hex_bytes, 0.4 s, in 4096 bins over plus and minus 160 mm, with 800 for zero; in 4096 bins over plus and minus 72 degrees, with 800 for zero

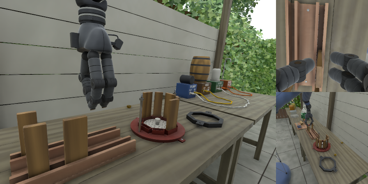R -107 99 364, 2 100 0, 64 -1 -77, 24, tips 0 -24 176, 15 23 178, -15 23 178. Base. Camera 297, 1 20 98, 100 -6 0

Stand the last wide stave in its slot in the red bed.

5E77E883D8088047FFD72800800800800800800800800800800800800
